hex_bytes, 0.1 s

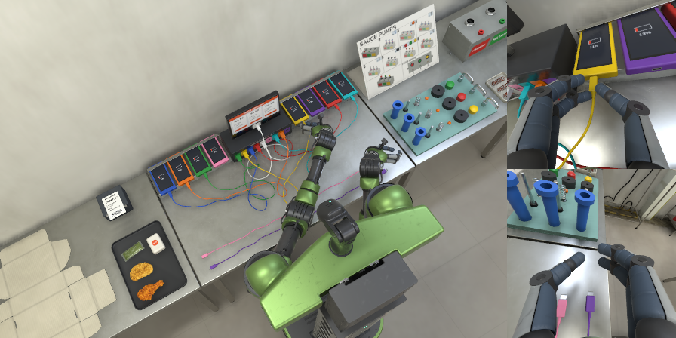R 440 1737 886, 78 52 35, 54 -28 -80, 18, tips 0 -18 146, 12 17 146, -12 17 147. L 72 1785 1073, -58 51 64, 81 38 44, 9, tips 0 14 146, 12 -18 146, -12 -6 142. Base. Camera 2608, -9 90 43, 100 10 0

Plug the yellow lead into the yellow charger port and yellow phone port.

800800800800800800D718008008008008008008008008008067FC7F2800800800EB48008288068007EE7FF8007C681A800800800
